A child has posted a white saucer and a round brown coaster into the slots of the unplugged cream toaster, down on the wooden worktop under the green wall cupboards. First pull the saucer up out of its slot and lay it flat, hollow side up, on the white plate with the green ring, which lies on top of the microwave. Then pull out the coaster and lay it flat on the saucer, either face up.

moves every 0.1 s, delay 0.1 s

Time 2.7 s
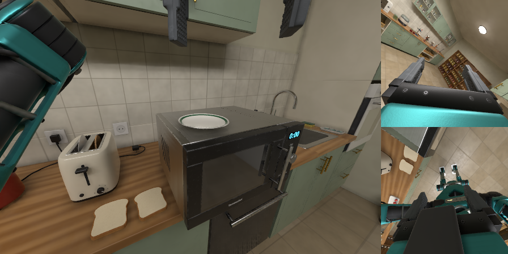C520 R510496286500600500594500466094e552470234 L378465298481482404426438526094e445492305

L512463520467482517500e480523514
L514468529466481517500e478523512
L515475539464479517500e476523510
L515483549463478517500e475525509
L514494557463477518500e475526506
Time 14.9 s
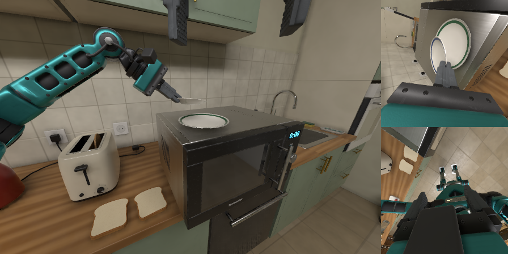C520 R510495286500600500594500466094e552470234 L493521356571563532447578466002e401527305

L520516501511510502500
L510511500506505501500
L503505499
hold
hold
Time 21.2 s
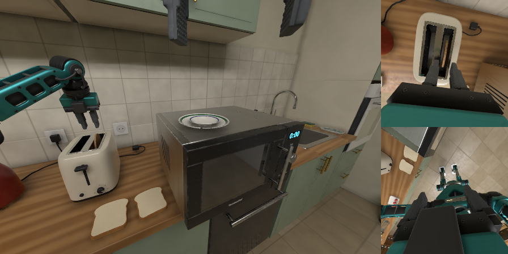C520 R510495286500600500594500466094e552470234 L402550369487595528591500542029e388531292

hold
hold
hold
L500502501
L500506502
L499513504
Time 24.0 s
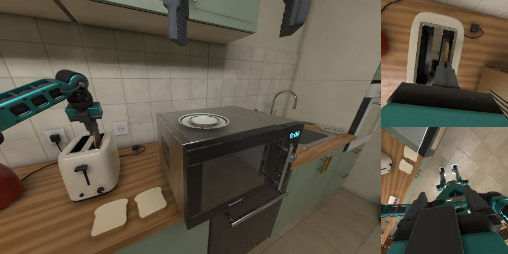C520 R510495286500600500594500466094e552470234 L400555373486594531591499542005e387534291

L500463499504500502500
L500474499503500502500
L500484499502500501500
L500492500
hold
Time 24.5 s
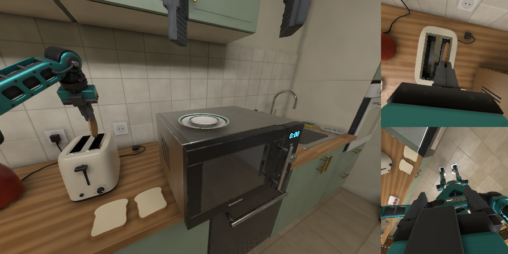C520 R510496286500600500594500466094e552470234 L400541372483592537591500542005e389529292

hold
hold
L500495500
L501487500
L503476499500503501500
L507467499500506501500
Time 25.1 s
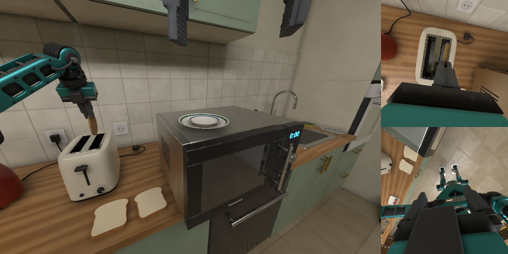C520 R510496286500600500594500466094e552470234 L401538372484592537591500542005e390527293

L515461498499512501500
L523458496498519501500
L529459495498524501500
L531462495499526502500e517474503
L531471495500527502500e513477500
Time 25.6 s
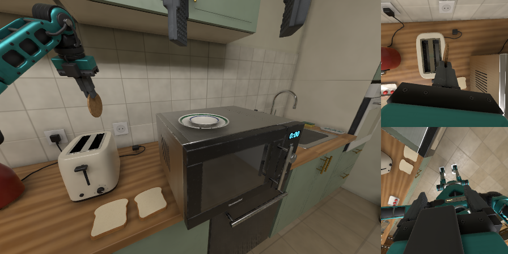C520 R510496286500600500594500466094e552470234 L410517370493592538599502514005e398517298

L531480495501527502500e508485498
L531491495502527501500e503492498
L531497495502527501500e500498498
L531499495503527502500
L532500495504526502500
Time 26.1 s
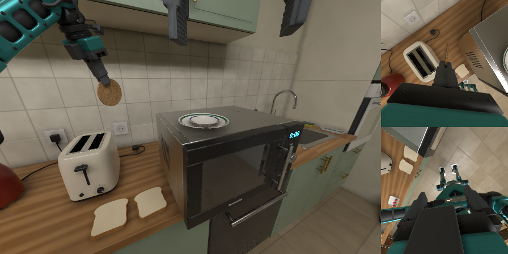C520 R510495286500600500594500466094e552470234 L428507368509591540593506463005e402509298

L532500495505526501500
L531500495506526501500
L531500495507526502500
L531499495507526502500
L532499495508526501500
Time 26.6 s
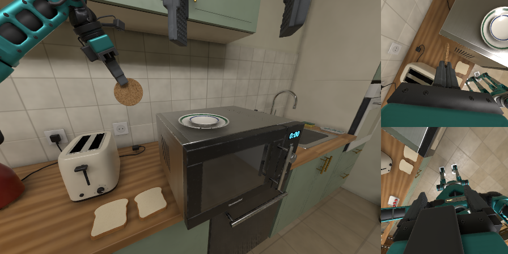C520 R510496286500600500594500466094e552470234 L445507365526588540563516424005e402511299

L532500495509525501500
L531500495510524502500
L531500495511524502500
L531500495512524501500
L531500495512524501500
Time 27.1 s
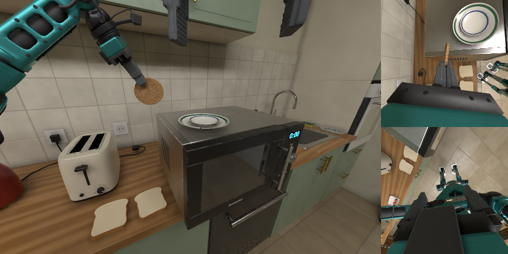C520 R510496286500600500594500466094e552470234 L463507362542582539520534408005e404513302

L531500496513524501500
L532500496514523501500
L532500495514522501500
L532500495515522501500
L531501496516522501500
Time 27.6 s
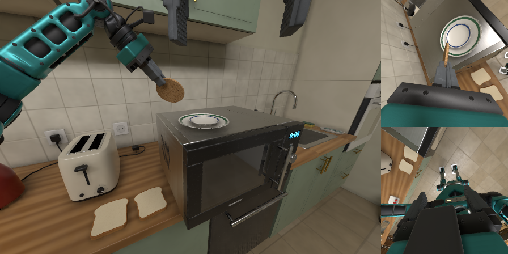C520 R510496286500600500594500466094e552470234 L481507359557574537479556420005e406516305

L531502496517521501500
L532503495518520500500
L532506495518520500500
L528512496516518500500
L524517497515515500500
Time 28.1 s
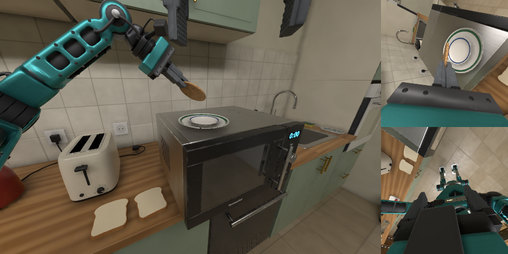C520 R510496286500600500594500466094e552470234 L498509357570563533452576457005e410520309

L516515498510510500500e498508501
L508510499505505500500
L503504499
hold
L500500500
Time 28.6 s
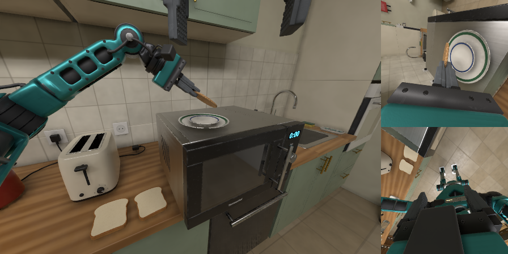C520 R510495286500600500594500466094e552470234 L506515356576558531447582478005e410524310

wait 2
L501502501
L502505501
L503510501
L504513502
L505514503
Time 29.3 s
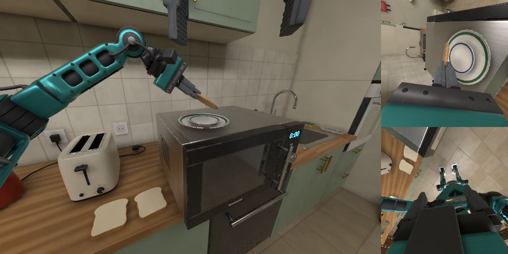C520 R510495286500600500594500466094e552470234 L507517356575558531447582478005e410524310

L505514503
L504511502
L503506501501500500522
L501503500
hold
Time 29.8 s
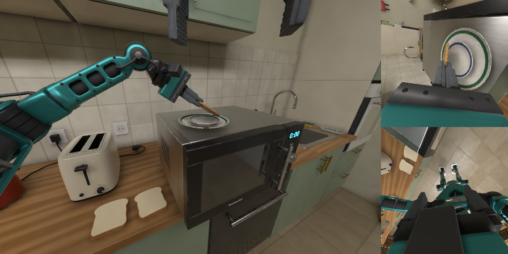C520 R510495286500600500594500466094e552470234 L509523357575558532447582478005e410527311

hold
hold
hold
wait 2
L499503499499500502500
L498507499498500505500
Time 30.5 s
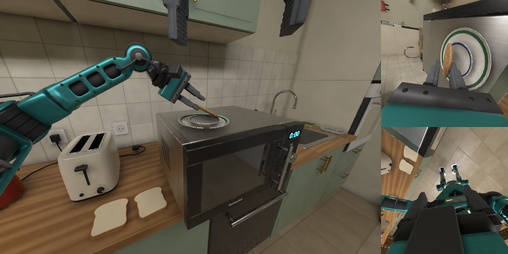C520 R510495286500600500594500466094e552470234 L509524357575558532447582478027e410527311

L497510499497500507500
L496512498496500508500
L496513498496500509500
L497512499496500508500
L498509499497500506500
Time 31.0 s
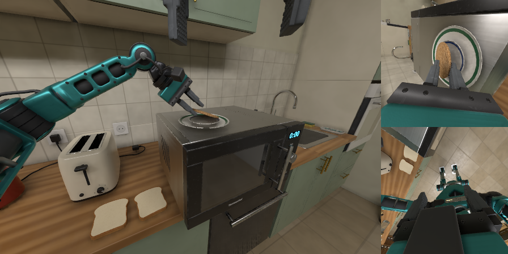C520 R510495286500600500594500466094e552470234 L508529356567569528437573474027e412526312

L498506499498500505500
L497503499
L496501498
L493501497
L491500496
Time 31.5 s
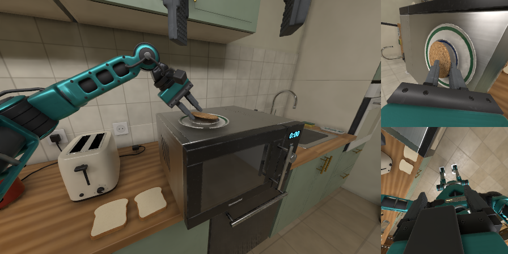C520 R510495286500600500594500466094e552470234 L506532356562574526431567471027e413525312

L491497496
L491493496501500499500
L487484495502500496500
L482474493502500494519
L477466491503500493500
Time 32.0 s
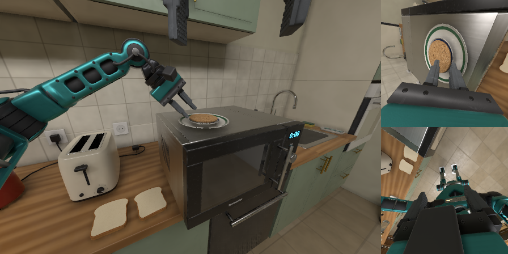C520 R510495286500600500594500466094e552470234 L500529353564572527433569472027e408525309

L475463489504500492540e482495485
L474463489503500492533
L476465490503500492540
L483474493502500494540
L490484496501501497500
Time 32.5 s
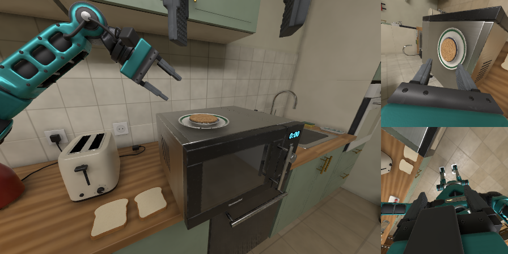C520 R510496286500600500594500466094e552470234 L487509348574560531445580477063e399525302

L495492499
L499498500500500499500
hold
hold
L500500500
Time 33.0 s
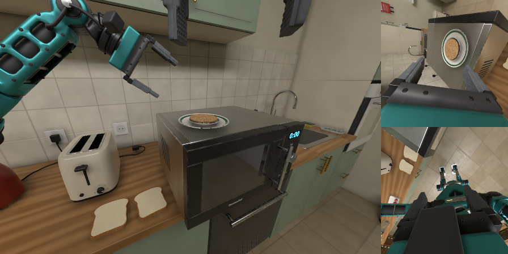C520 R510495286500600500594500466094e552470234 L484505347576557531447582478094e398525301

hold
hold
hold
hold
hold
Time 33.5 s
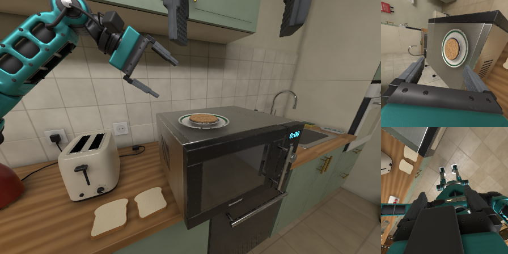C520 R510495286500600500594500466094e552470234 L484505347576557531447582478094e398525301

hold
hold
hold
hold
hold
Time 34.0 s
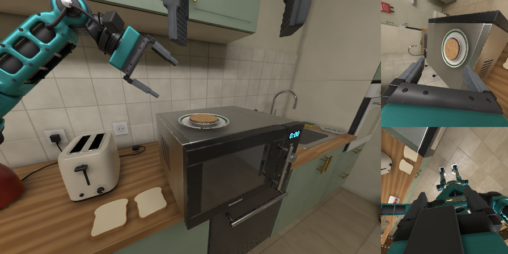C520 R510495286500600500594500466094e552470234 L484505347576557531447582478094e398525301

done
